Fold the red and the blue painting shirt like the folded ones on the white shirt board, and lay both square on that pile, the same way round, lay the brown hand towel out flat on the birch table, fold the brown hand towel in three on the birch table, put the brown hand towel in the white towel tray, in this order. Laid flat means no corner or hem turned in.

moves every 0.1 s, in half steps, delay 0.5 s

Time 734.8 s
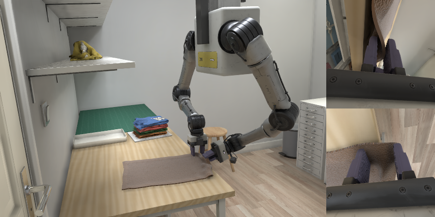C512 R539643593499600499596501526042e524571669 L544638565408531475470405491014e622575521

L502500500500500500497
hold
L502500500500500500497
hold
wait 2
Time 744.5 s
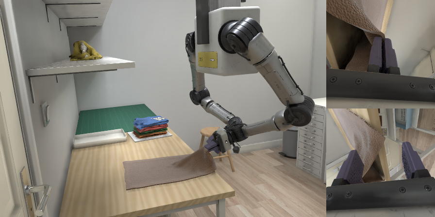C512 R559636595420556478554583516067e553575666 L546622557408531475470405492003e633568513

R498504500499500506500
hold
hold
R500500500500500500500 L506500501
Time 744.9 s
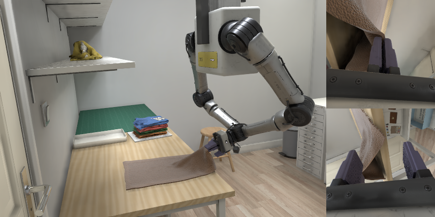C512 R560639595411538475537592510070e557578660 L546622557408531475470405492003e633568513

L514500501
L522500502
L526502503
L526504501
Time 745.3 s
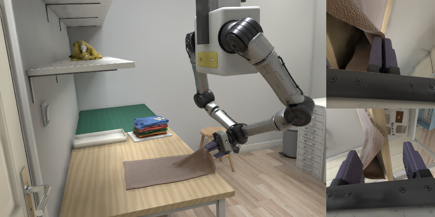C512 R559639595409532474531595509070e558578658 L546622557408531475470405492003e633568513

L526508501
L522516500
L518524500
L514530497
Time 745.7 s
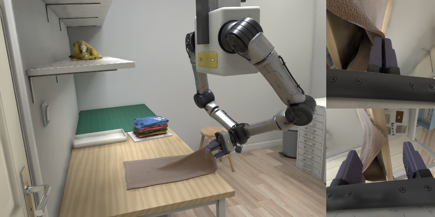C512 R559639595409532474531595509070e558578658 L549622557408531475470405492003e634568512

L512534499
L510532499
L506530499
L506532499
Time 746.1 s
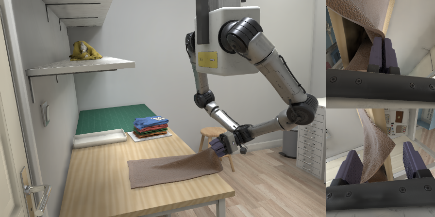C512 R559639595409532474531595509070e558578658 L554624557408531475470405492003e636567512

L506532499
L504528498
L502526498
L502520498
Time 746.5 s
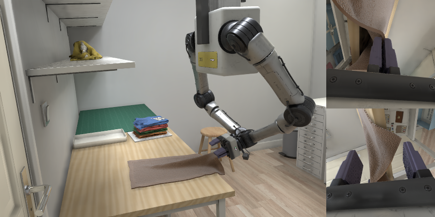C512 R559639595409532474531595509070e558578658 L557631557408531475470405492003e633568512

L502514500
L500508500
hold
hold
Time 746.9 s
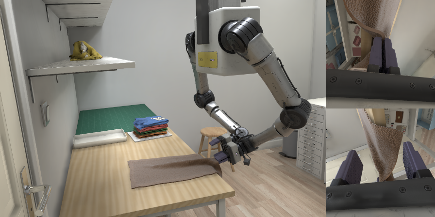C512 R559639595409532474531595509070e558578658 L558638557408531475470405492003e630571513

hold
hold
hold
L502500500500500500510
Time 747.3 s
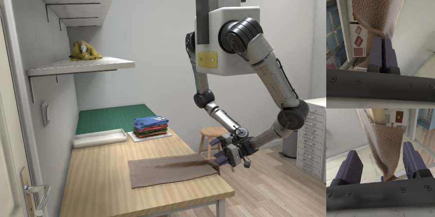C512 R559639595409532474531595509070e558578658 L558641557408531475470405492003e628572514

L504502500500500500507
L504502500500500500516
L504502502
L504502502500500500517
L504502500
L504502500
hold
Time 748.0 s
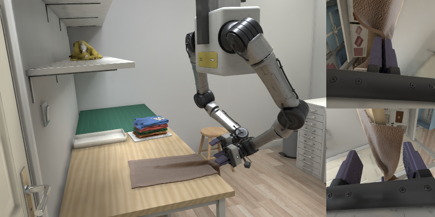C512 R559639595409532474531595509070e558578658 L559641556408531475470405492007e628572514

hold
hold
hold
hold
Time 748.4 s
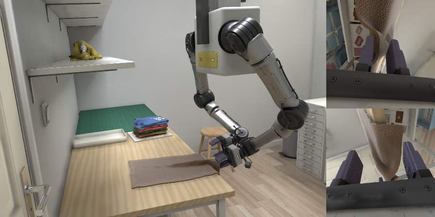C512 R559639595409532474531595509070e558578658 L559641557408531475470405492028e628572514

hold
L498500500
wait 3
R500496502500500500496e492500499 L518500504500500500504
R500488502500500500490 L534500505500500498509
R500480502503500494500 L536496502501500494500
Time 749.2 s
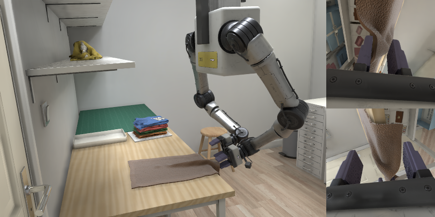C512 R559639595409532474531595509070e558578658 L560641557408531475470405492028e628572514

R498470502503500488484 L525488494503500488511
R488458499504500480500 L510468485506500480500
R480452496507500475487 L494450477507500473504
R475452493509500471500 L486442475509500469500
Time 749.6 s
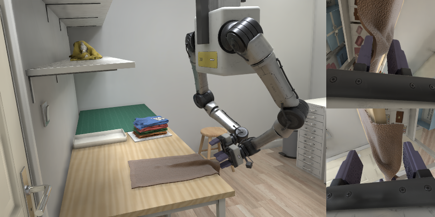C512 R559639595409532474531595509070e557579658 L562641557408531475470405492028e628572514

R469460493509500471497 L482444474509500469500
R465478493507502471500e466490519 L478462476509500471500
R465494491507502471500 L474482477507500471500
R463502486507502471500 L470492479507500471500
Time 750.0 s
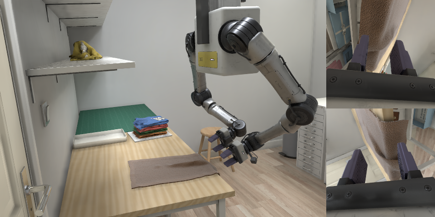C512 R558631595413544476542590512049e555576664 L566637555413543476459410489041e635567511

R463504484507502471500 L466496479507502469500
R459506484507502469500 L460500478507502469500
R454506479507502469497 L456502478507502471500
R454506479507502473500 L456502480507502473500
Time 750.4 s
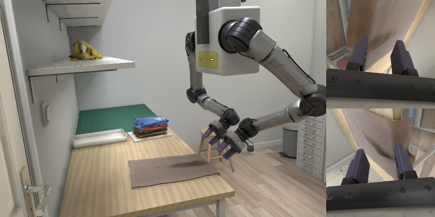C512 R551624593426564480562577517045e548573671 L562627550426564479438423483041e646558508

R462506482507500475500e459502488 L458502482507502475500
R469504485504500480500 L467502487506502478500
R475502490503502486500 L475500492504502484500
R488502495 L488500495
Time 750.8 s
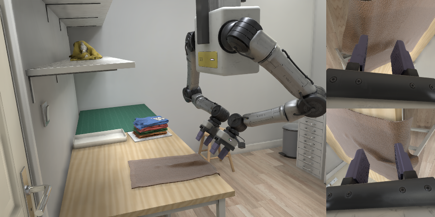C512 R542625590443581485578559519045e541572672 L554626545443580484422440480041e644559510

R498500498500500498500
hold
hold
hold
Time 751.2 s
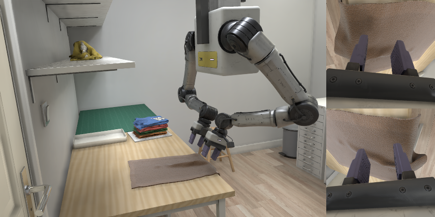C512 R534626586457590488587544521042e533572670 L545626541457590488413456479041e636567508

hold
hold
R498504500501500494500 L496502500503500494500
R494506497503500490500 L492506497503500490500
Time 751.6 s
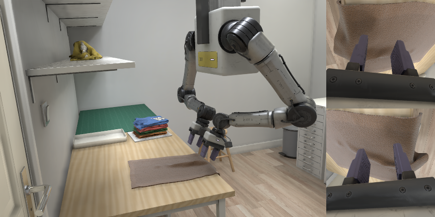C512 R533626586459591489588542521042e532573669 L544626541459591489412458480041e633568508

R490510495504502484500 L486510495504502484500
R491516493504502480500 L489516493506502478500
R491522493506502477500 L487522491506502477500
R489526493507502473500 L487528491507502475500
R490530495507504473500 L489532493507502473500
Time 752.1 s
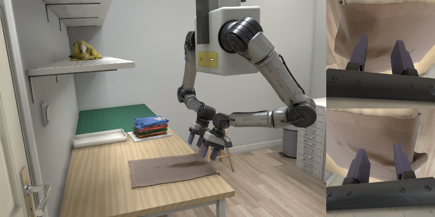C512 R533627586461591489589541521042e531573669 L544627541461591489411459479041e633569508

R492534495507504475500 L491532493507502473500
R494536497506502477500 L492534495506502477500
R494534495504500482500 L494534495506502482500
R496528498503500488500 L496528496503500488500
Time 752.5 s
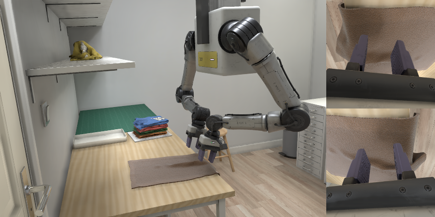C512 R531630585474596493594527521042e528573667 L542630539474596493406473479041e626573508

R500522500503500492500 L500522496503500492500
R500512500 L500512498
R498504500500500498500 L500504500500500498500
R500500500
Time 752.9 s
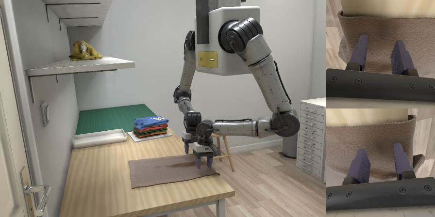C512 R529638583493600498598507520042e525574664 L539637538493600498402493480041e617578508

hold
hold
hold
R500502500
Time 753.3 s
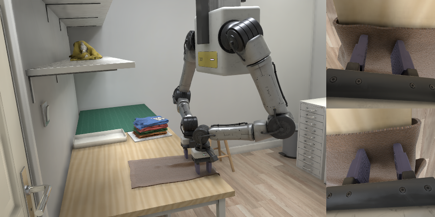C512 R529642583500600500598500520042e524575662 L539642537500600500402500480041e613579508

R500504500 L500502500
R500504500 L500504500
R500504500
R500506500 L500502500
hold
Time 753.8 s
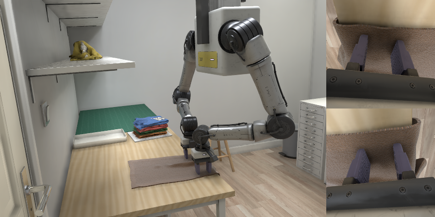C512 R529642583500600500598500520042e524575662 L539642537500600500402501480041e613579508

L500504498
R500504504 L501504494
R497504506 L501502490
R497506512 L503502486
R497506514 L504504484
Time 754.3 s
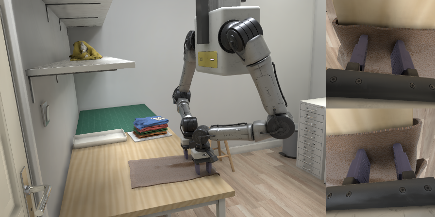C512 R529643583500600500598500520042e524575662 L539643537500600500402500480041e613579508

R496506516 L503504486
R496506518 L503504486
R496506518 L506504484
R498506516 L505504486
R499506512 L503504488
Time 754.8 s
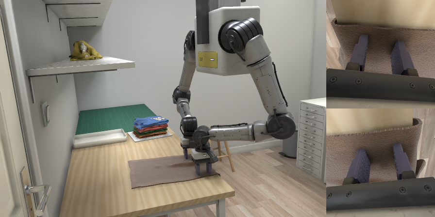C512 R529643584500600499598500520042e524574663 L539643536500600500402500480041e613579507

R499506512 L503504490
L503504492
hold
hold
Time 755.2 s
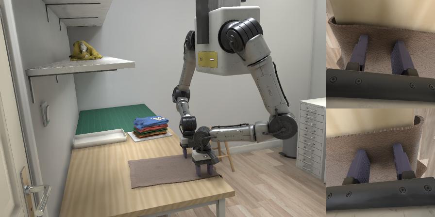C512 R528643586500600499598500520042e523573665 L540643533500600500402500480041e614579505

hold
R498490504 L498488498
R494476501 L494474497
R482474494 L480472500
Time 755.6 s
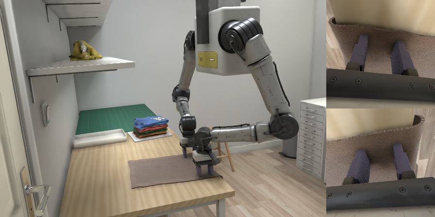C512 R528643587500600499598500520042e523572666 L540643531500600501402500480041e614579504

R467478491 L464478498
R445484489 L442484492
R427488487 L425488487500502500500
R411490483502502500500 L409490483
R403492481 L401492482e413520508
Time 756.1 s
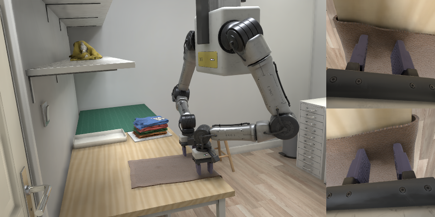C512 R527640588501600500598499520042e523572666 L539639531501600500402501480041e614579503

R403494481 L401496482e413516508
R407496485 L405498483500502502500e411512503
R409500483500502502500 L407498483
R411502481 L407500485
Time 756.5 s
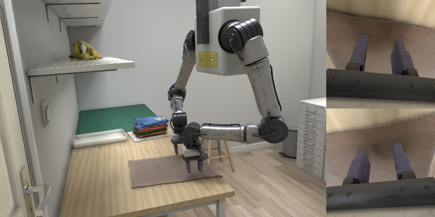C512 R514636585500600500598500519042e517571665 L525636529501600500402501481041e605582504

R409504481 L405502487
R407506483 L405506487
R411508483 L409508487
R421510484 L417510486
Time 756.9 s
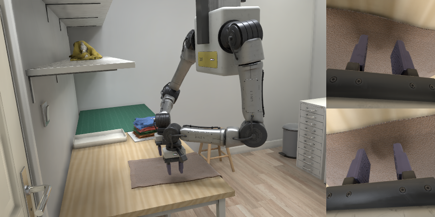C512 R493635581500600501598500519042e507569660 L504635525500600500402500482041e585586505

R439512486 L435512490
R455516490 L455516492
R475524493 L475524493
R488528497 L486528497
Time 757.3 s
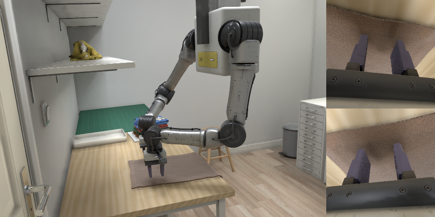C512 R472636577500600501598500518042e498568652 L483636523500600500402500482041e565585505

R496520500 L494518497
L498506500
hold
hold
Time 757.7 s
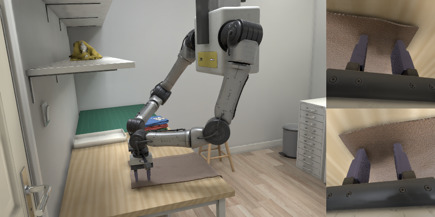C512 R460640575500600501598500518042e493566645 L470640520500600500402500482041e550582505

R500502500
R500504500 L502502500
R500506500 L502504500
L500504500
R500508500 L500504500
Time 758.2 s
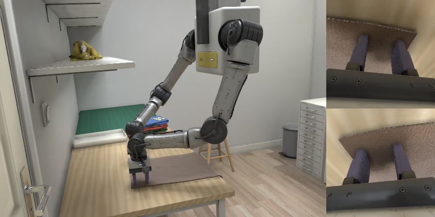C512 R459643574500600501598500518042e493567642 L468643520500600500402500482041e547581506

L502506500
hold
R498508500 L498504498
R494506495500498500500 L495504493
R487506491 L491504491500498500500
R483506488500498500500 L487504487498496500500
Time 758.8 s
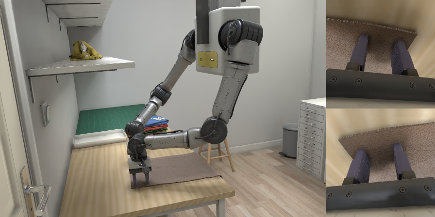C512 R458643574500600501598500518042e493567642 L468643520500600500402500482041e547581506

R481506486500498500500 L485504485
R481506486500498500500 L485504485500498500500
R481506486500496500500 L485504485500496500500
R483506486 L485504485
R483506486500498500500 L485504485500498500500
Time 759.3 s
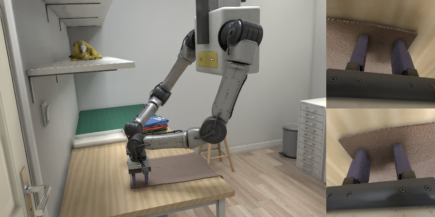C512 R457643573500600501598500519042e492567641 L467643519500600500402500481041e546581505

R481506486500498500500 L487506485500498500500
R481508486 L487506485500498500500
R481508486500498500500 L485506485500496500500
R483506486500496500500 L485506485
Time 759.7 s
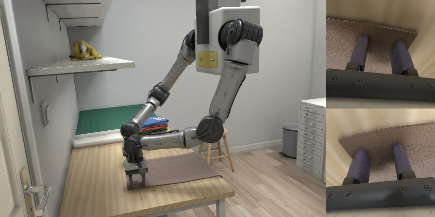C512 R453643571500600501598500521042e490566636 L464643517500600500402500479041e543579505

R483508486 L487506485
R483508486500498500500 L487504485498498500500
R483506486 L487506485498496500500
R483506486500498500500 L487506485500496500500
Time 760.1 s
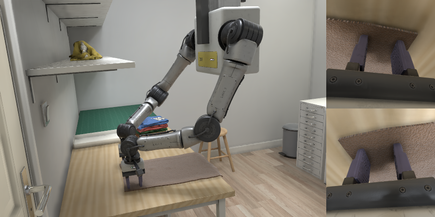C512 R449643568500600501597500522042e488566632 L461643514500600500403500477041e540578504

R483506488500496500500 L487504485
R487508489 L489504487500498500500
R489508491 L493504491
L497506494
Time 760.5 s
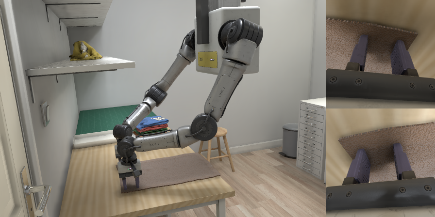C512 R445643565500600501597500525042e486565627 L458643512500600500403500476041e537576503

hold
R502506500
hold
hold
